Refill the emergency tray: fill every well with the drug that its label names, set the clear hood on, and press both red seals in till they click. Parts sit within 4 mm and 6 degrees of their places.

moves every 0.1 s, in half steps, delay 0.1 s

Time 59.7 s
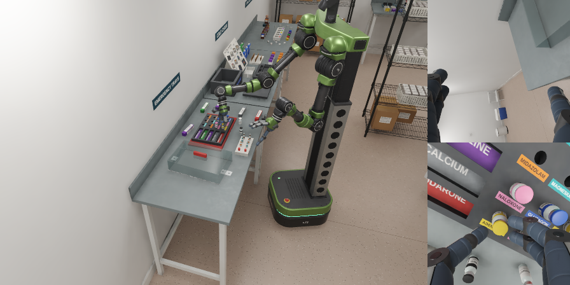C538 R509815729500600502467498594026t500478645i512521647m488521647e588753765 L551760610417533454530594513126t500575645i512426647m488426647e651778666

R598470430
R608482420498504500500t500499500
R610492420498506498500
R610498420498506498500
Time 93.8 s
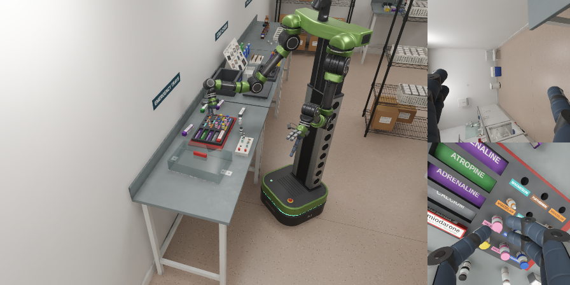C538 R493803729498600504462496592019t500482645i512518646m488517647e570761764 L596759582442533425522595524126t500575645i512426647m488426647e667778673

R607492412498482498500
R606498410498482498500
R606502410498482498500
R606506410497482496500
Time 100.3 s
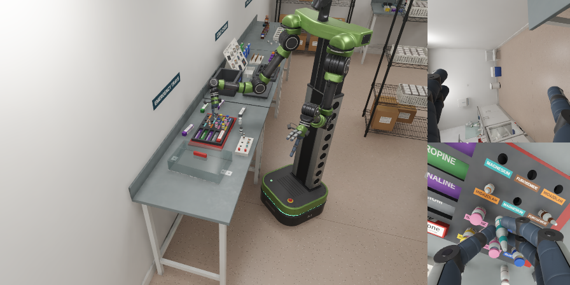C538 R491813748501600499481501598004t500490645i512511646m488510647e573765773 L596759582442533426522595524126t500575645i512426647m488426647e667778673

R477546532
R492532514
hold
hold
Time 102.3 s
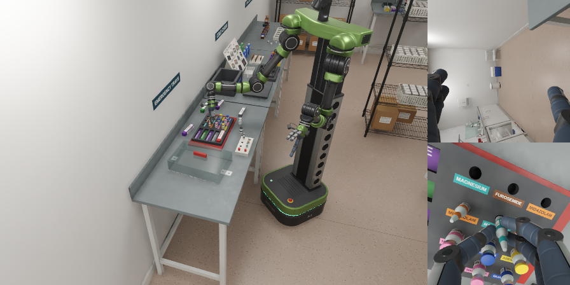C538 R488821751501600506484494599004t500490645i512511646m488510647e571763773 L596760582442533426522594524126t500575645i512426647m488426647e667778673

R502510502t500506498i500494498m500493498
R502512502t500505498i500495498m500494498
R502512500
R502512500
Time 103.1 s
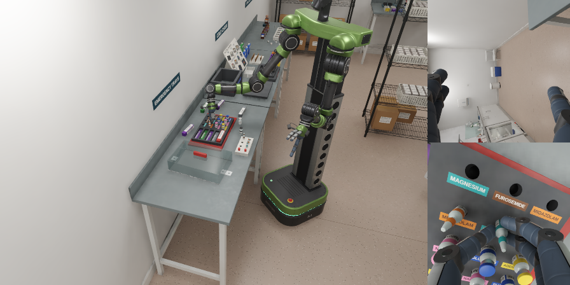C538 R488825751501600506484494598004t500489645i512511646m488510647e570763773 L596759582442533426522594524126t500575645i512426647m488426647e667778673

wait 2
Rt500503499i500498499m500497499
R502496502t500501500i500499500m500499500
Rt500498500i500502500m500502500
R502492502t500497500i500503500m500503500
R502480500t500496500i500504500m500504500
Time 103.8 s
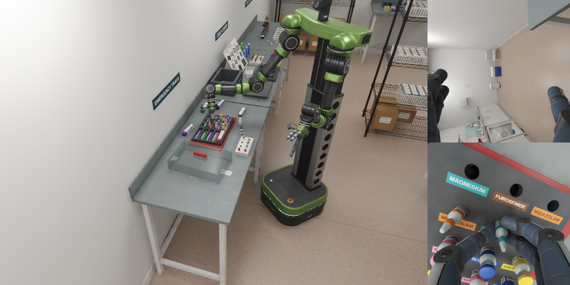C538 R488825751501600506484494599007t500488646i512512646m488512647e570763773 L596759582442533426522595524126t500575645i512426647m488426647e667778673

R502462500t500494500i500506500m500506500
R502434500
R504410497i500501500m500503499
R517400483498496500500
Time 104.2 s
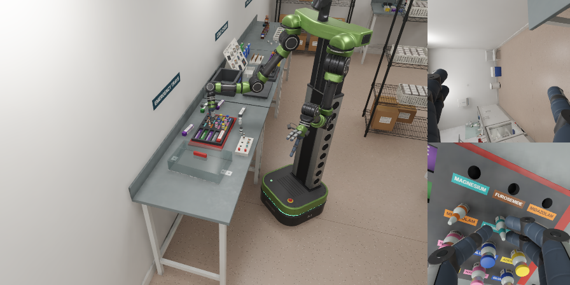C538 R487818751501600506484494599018t500482646i512518646m488517647e571763773 L596759582442533426522595524126t500575645i512426647m488426647e667778673

R536406461498494500500
R557432433498488500500
R572458410498486500500
R581478397498484498500
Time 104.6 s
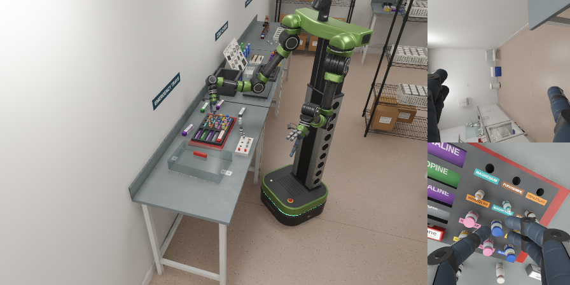C538 R493803744500600505480495598019t500481646i512517646m488518646e575765770 L596759582442533425522595524126t500575645i512426647m488426647e667778673

R587488394498482498500
R587492394498482498500
R587496394498482500500
R587498394496484499500
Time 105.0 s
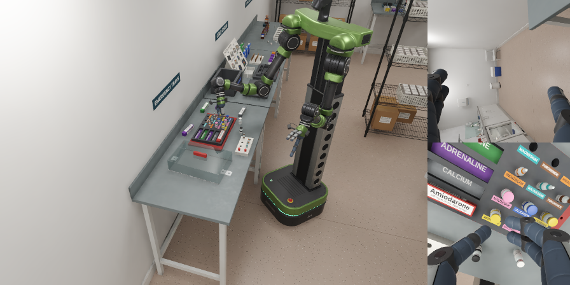C538 R508801726499600505470496595019t500481646i512517646m488518646e583769765 L596760582442533426522594524126t500575645i512426647m488426647e667778673

R585500394496482499500
R585504394496482499500
R585506394496482499500
R587510394496484499500
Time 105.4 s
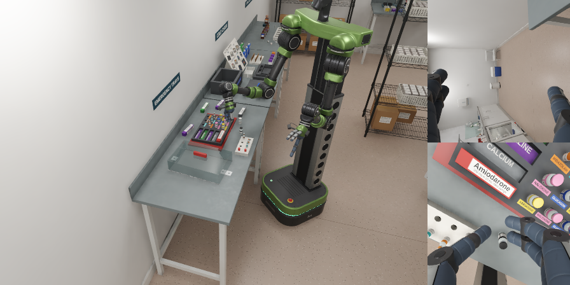C538 R522802707499600503460497592019t500481646i512517646m488518646e589771760 L596760582442533426522594524126t500575645i512426647m488426647e667778673

R587514394498484498500
R585518394498484500500
R583522396496482501500
R577530403496484499500
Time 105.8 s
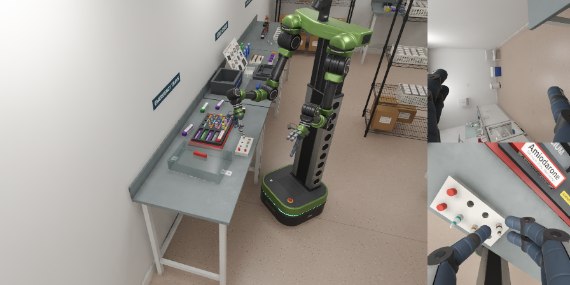C538 R536804689499600502451498587019t500481646i512517646m488518646e594771754 L596760582442533426522594524126t500575645i512426647m488426647e667778673

R568536415496486499500
R550540438498490498500
R532538462
R516528485498496500500
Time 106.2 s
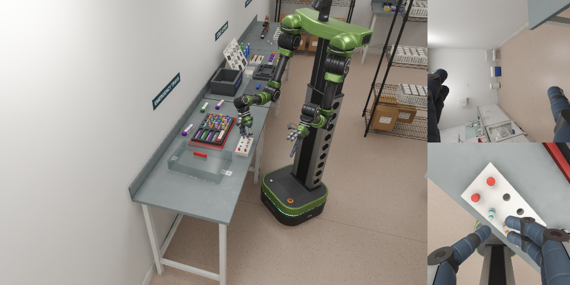C538 R547811675500600501445499583019t500481646i512517646m488518646e596771750 L596760582442533426522594524126t500575645i512426647m488426647e667778673

R508514497
hold
hold
hold
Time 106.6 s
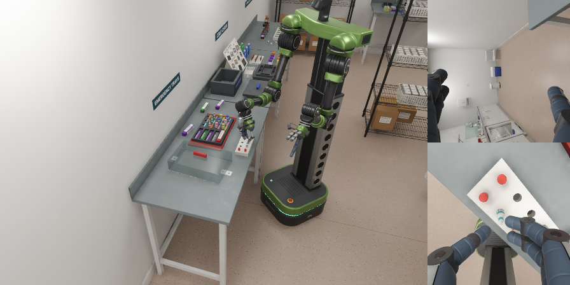C538 R548813673500600500443500582019t500481646i512517646m488518646e597771751 L596760582442533426522594524126t500575645i512426647m488426647e667778673

hold
hold
hold
R499498504
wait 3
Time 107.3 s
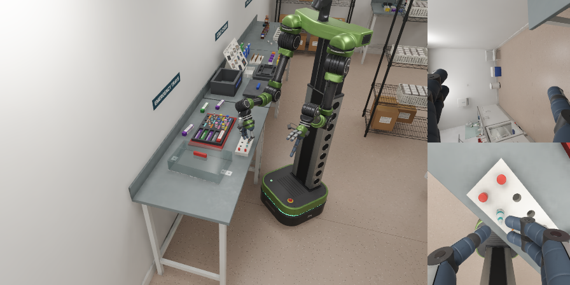C538 R548813673500600500443500582019t500481646i512517646m488518646e597771751 L596760582442533426522594524126t500575645i512426647m488426647e667778673

hold
R502512500
R502528500
R502550500
R502562502
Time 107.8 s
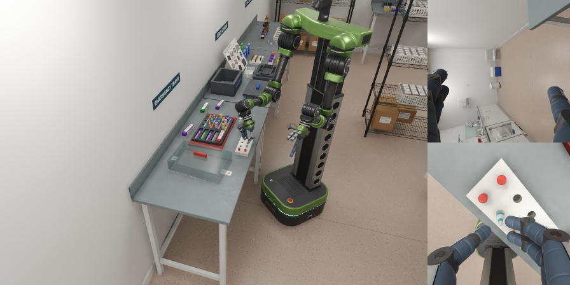C538 R548816673500600500444500583019t500481646i512517646m488518646e597771751 L596760582442533426522594524126t500575645i512426647m488426647e667778673

R502562502
R500550502
R500530502
hold
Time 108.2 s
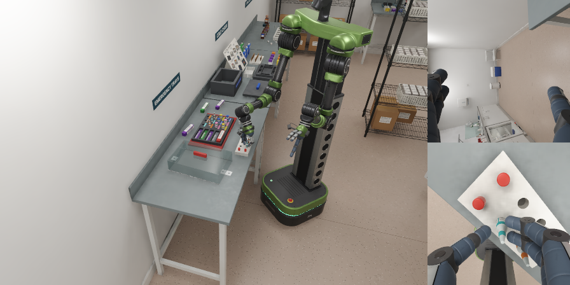C538 R548826673500600500443500582019t500481646i512517646m488518646e597771751 L596760582442533426522594524126t500575645i512426647m488426647e667778673

hold
hold
Rt500505500i500497501m500496501
Rt500506500i500496501
R501498504i500496500m500495500
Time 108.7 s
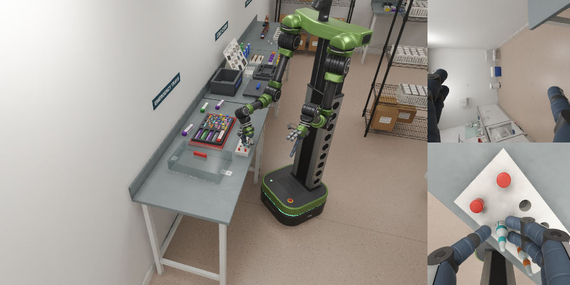C538 R548827673500600500443500582016t500483646i512516647m488516647e597771751 L596760582442533426522594524126t500575645i512426647m488426647e667778673

Rt500506500i500494500m500494500
Rt500506500i500494500m500494500
Rt500501500m500497500
Rt500503499i500498499m500497499
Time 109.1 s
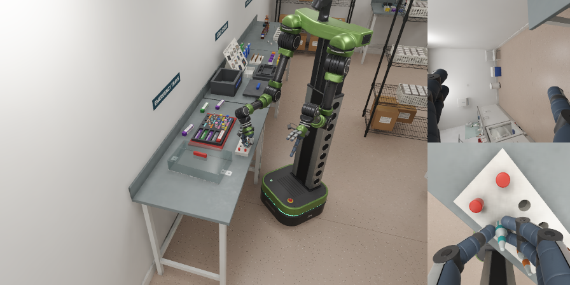C538 R548827673500600500443500582006t500488647i512511647m488512648e597771751 L596760582442533426522594524126t500575645i512426647m488426647e667778673

R502500502t500506497i500497498m500495497
Rt500510495i500495497m500493496
Rt500510495i500494497m500493497
R500496502m500492497
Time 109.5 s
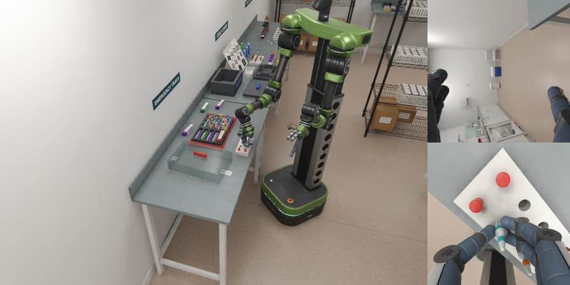C538 R548827673500600500443500582004t500490645i512510647m488511647e597771751 L596760582442533426522594524126t500575645i512426647m488426647e667778673

R500480502t500508497i500493497
R500458502
R498426502500502500500
R493404509
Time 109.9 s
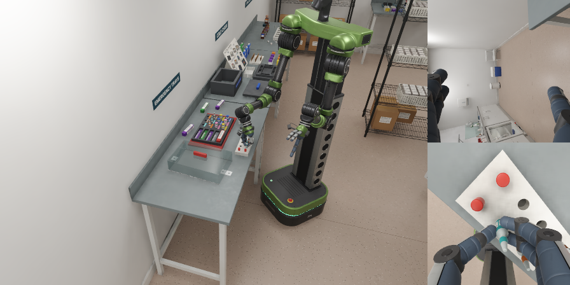C538 R548823673500600500444500583004t500490645i512510646m488511647e597771751 L596760582442533426522594524126t500575645i512426647m488426647e667778673

R467400532500510500500
R439412557500516498500
R414434580500522498500
R402452590500526498500
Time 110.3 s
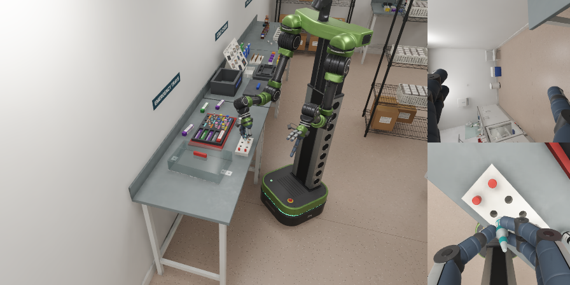C538 R542807679500600499449500586004t500490645i512510646m488511647e594770752 L597760582442533426522595524126t500575645i512426647m488426647e667778673

R397468595502526500500
R395476597502528500500
R395484597502528502500
R395490597500528502500
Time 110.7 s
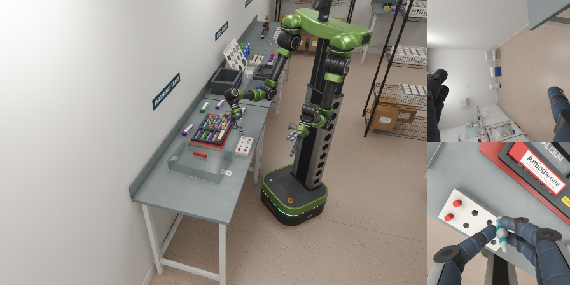C538 R524802694501600500463501593004t500490645i512510646m488511647e587769756 L596760582442533426522594524126t500575645i512426647m488426647e667778673

R393494598500528502500
R393498598500528500500
R393504598500528500500
R393508598500528502500
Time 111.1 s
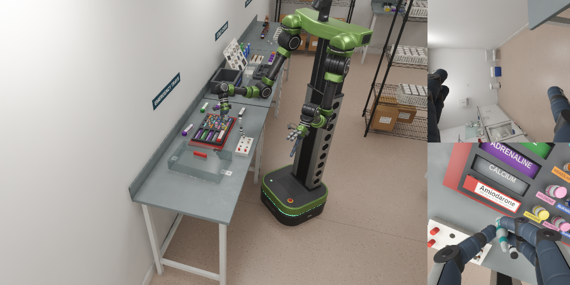C538 R505801711501600499479501598004t500490645i512510646m488511647e578766761 L596760582442533426522595524126t500575645i512426647m488426647e667778673

R395512597502528502500
R397518595502526502500
R396526593500526502500
R400536590500526502500
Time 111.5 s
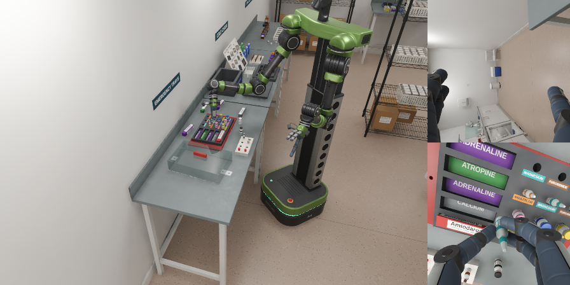C538 R487804727501600500495500600004t500490645i512510646m488511647e568760766 L596760582442533426522595524126t500575645i512426647m488426647e667778673

R411550582500524502500
R427562570500520502500
R453564547500514502500
R478554524
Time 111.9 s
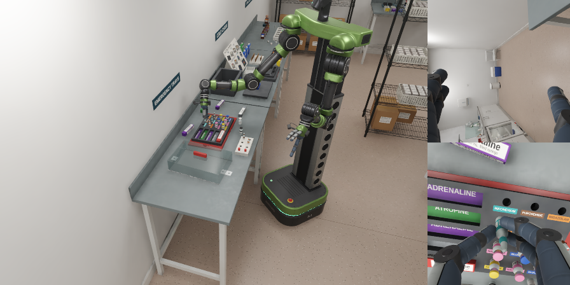C538 R472813740501600500508500600004t500490645i512510646m488511647e558753770 L596759582442533426522595524126t500575645i512426647m488426647e667778673

R495534507
hold
hold
hold
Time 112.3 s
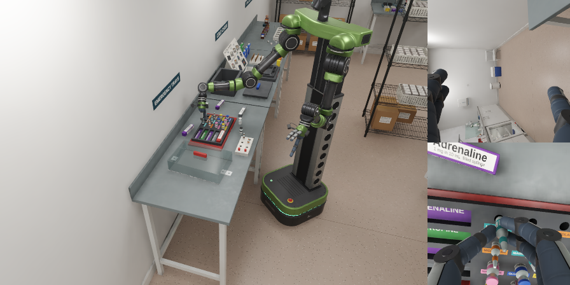C538 R470819742500600500510500599004t500490645i512510646m488511647e557752770 L596759582442533426522595524126t500575645i512426647m488426647e667778673

hold
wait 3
R504498497
hold
hold
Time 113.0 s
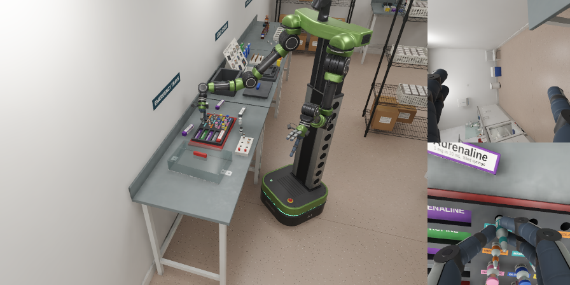C538 R470819742500600500510500599004t500490645i512510646m488511647e558753770 L596759582442533426522595524126t500575645i512426647m488426647e667778673

hold
hold
R502500500506500499500
R502504498510500496500
R502508498510500496500
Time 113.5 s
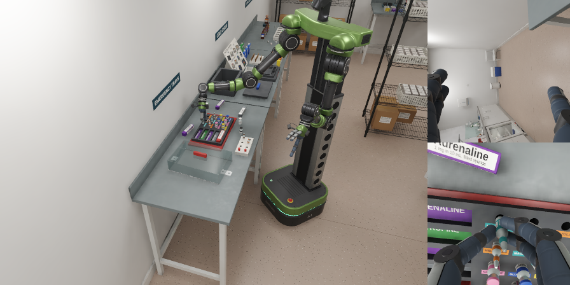C538 R470819742500600501510499599004t500490645i512510646m488511647e557752769 L596759582442533426522595524126t500575645i512426647m488426647e667778673

R502510498
R502510500
R502510502
R502510502
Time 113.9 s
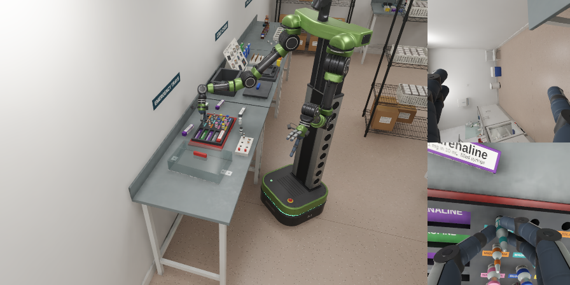C538 R470821741502600505510495599004t500490645i512510646m488511647e556751768 L596760582442533426522594524126t500575645i512426647m488426647e667778673

R502510502
R502510502
R502512500
R502512500
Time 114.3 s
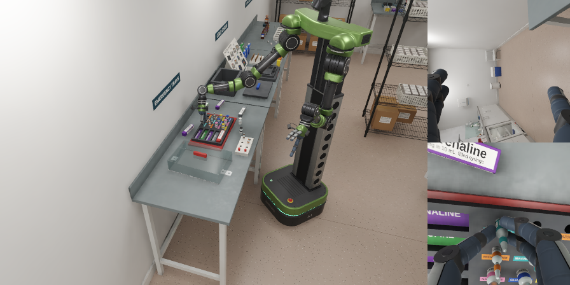C538 R470823742502600505510495599004t500490645i512510646m488511647e555750768 L596759582442533426522595524126t500575645i512426647m488426647e667778673

R502510500
hold
hold
hold
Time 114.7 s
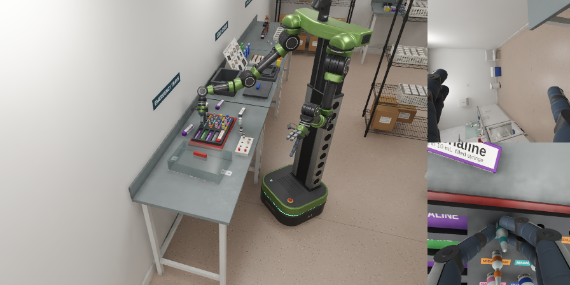C538 R470825741502600505510495599004t500490645i512510646m488511647e555750768 L596759582442533426522595524126t500575645i512426647m488426647e667778673

Rt500506498i500496499m500493498
Rt500502499i500498499m500498499
R502496502t500499500i500501500m500501500
R502492502t500498500i500502500m500502500
R504480501t500497500i500503500m500503500
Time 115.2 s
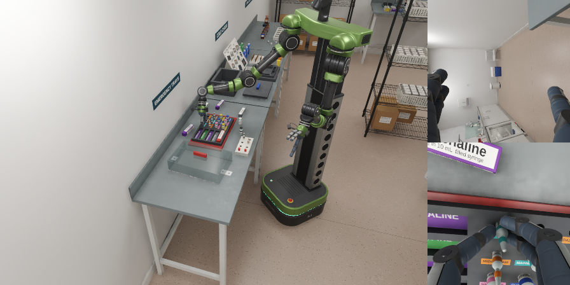C538 R470825742502600505510495599007t500488645i512511646m488513647e555750768 L596759582442533426522595524126t500575645i512426647m488426647e667778673

R504462499t500496500i500504500m500504500
R504434499t500495500i500506500m500505500
R506410499t500496500i500504500m500503500
R523400490t500497500
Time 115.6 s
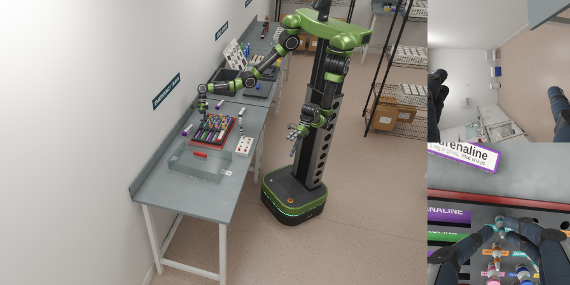C538 R470816741501600505510495599016t500483645i512516646m488517647e557752769 L596759582442533426522595524126t500575645i512426647m488426647e667778673

R547406476
R578434458500500500500
R600458442498500500500
R615480435
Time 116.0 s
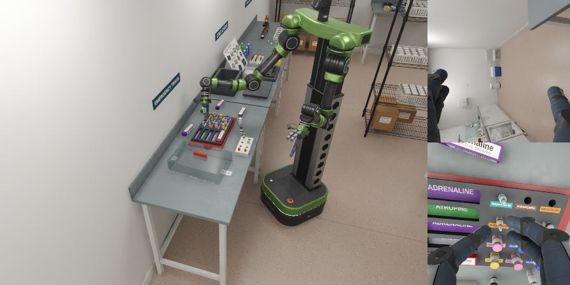C538 R480803736501600505510495599018t500482645i512517646m488517647e566759767 L596759582442533425522595524126t500575645i512426647m488426647e667778673

R620488432
R620496432498498500500
R620498432
R618502433496500501500
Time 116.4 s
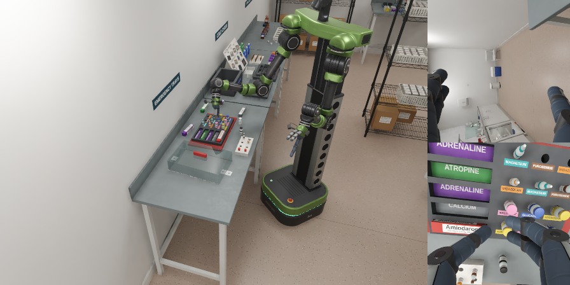C538 R500802724500600504510496599018t500482645i512517646m488517647e582768765 L596760582442533426522595524126t500575645i512426647m488426647e667778673

R618504433
R618510433496500499500
R618512433
R618518433
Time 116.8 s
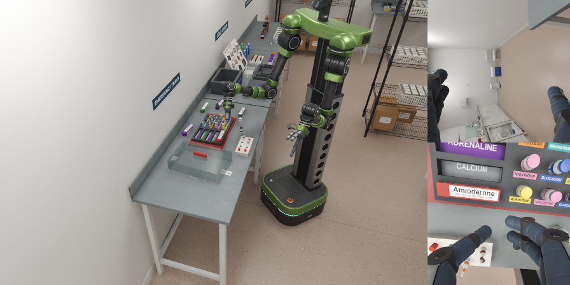C538 R520803712500600502510498599018t500482645i512517646m488517647e596774765 L596760582442533426522595524126t500575645i512426647m488426647e667778673

R617522435498500498500
R607530441
R597536449496500501500
R571540463
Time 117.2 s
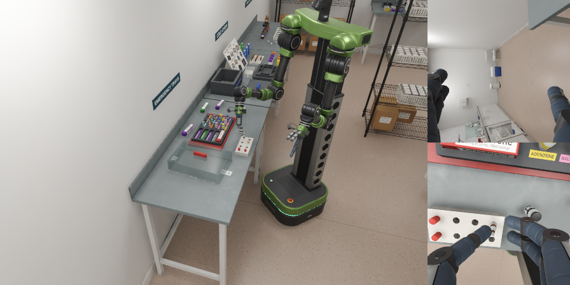C538 R539808701500600501510499600018t500482645i512517646m488517647e607777767 L596760582442533426522594524126t500575645i512426647m488426647e667778673

R545540478
R521526490
R510514496
hold
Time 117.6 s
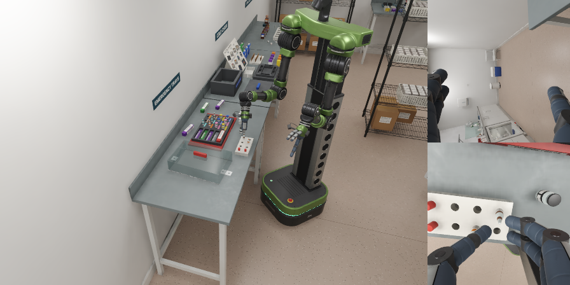C538 R544813698500600500510500600018t500482645i512517646m488517647e611777769 L596760582442533426522594524126t500575645i512426647m488426647e667778672

hold
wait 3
R501500504
R499500504
hold
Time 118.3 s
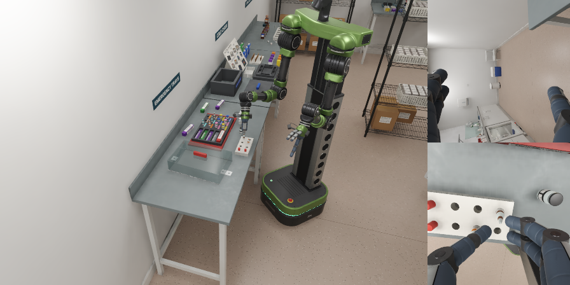C538 R544814698500600500510500600018t500482645i512517646m488517647e611777769 L596760582442533426522594524126t500575645i512426647m488426647e667778673

R500498502
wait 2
R500512500
R500528500
R500550500
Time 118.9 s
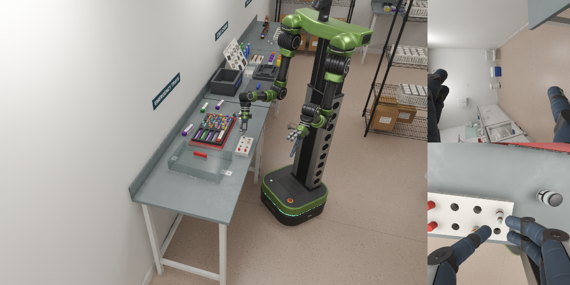C538 R544814698500600500510500600018t500482645i512517646m488517647e611777769 L596760582442533426522594524126t500575645i512426647m488426647e667778672

R500562500
R500560502
R502550502
R503530504
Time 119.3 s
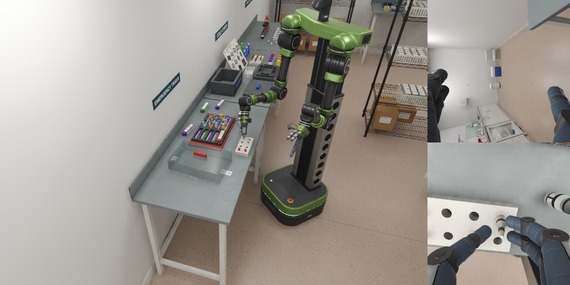C538 R544824698500600500510500600018t500482645i512517646m488517647e612778770 L596760582442533426522594524126t500575645i512426647m488426647e667778672

R502514502
hold
hold
hold
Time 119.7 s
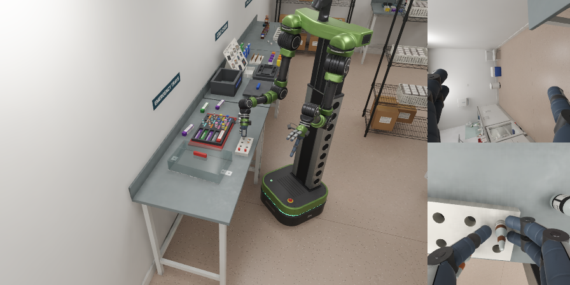C538 R544827698500600500510500600018t500482645i512517646m488517647e613778770 L596760582442533426522594524126t500575645i512426647m488426647e667778672

Rt500505500i500495500m500494499
R500498502
Rt500505500m500494500
Rt500505500i500495500m500495500
Rt500505500i500495500m500495500
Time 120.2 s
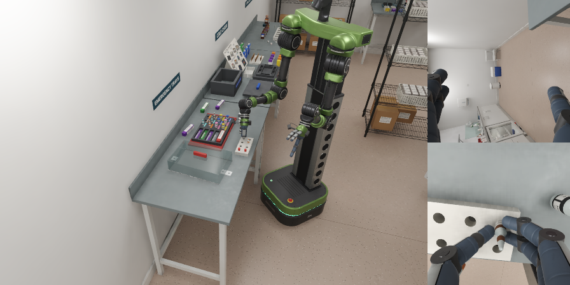C538 R544827698500600500510500600008t500487646i512512647m488512647e613778770 L596760582442533426522594524126t500575645i512426647m488426647e667778672

Rt500500499i500495500m500499500
Rt500503499i500498499m500497499
Rt500506497i500497498m500495498
Rt500509496i500496497m500494497
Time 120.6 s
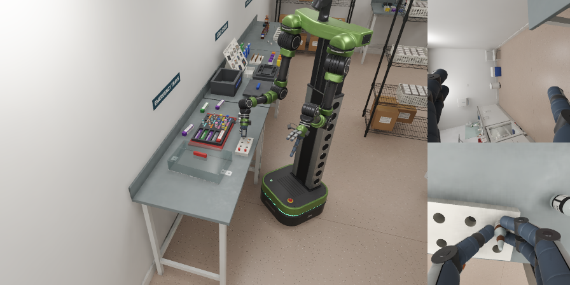C538 R544827698500600500510500600006t500488646i512511647m488511647e613778770 L596760582442533426522594524126t500575645i512426647m488426647e667778672

Rt500507497i500497498m500495498
R502490502i500496498m500495498
R502472502m500494498
R500444502i500495498
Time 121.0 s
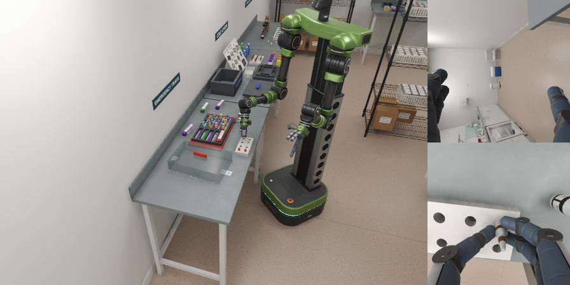C538 R544826698500600500510500600005t500489645i512511646m488511647e613778770 L596760582442533426522594524126t500575645i512426647m488426647e667778672

R499414504
R481400518t500506498
R452404541500498500500
R426422564t500507497i500494498m500493497
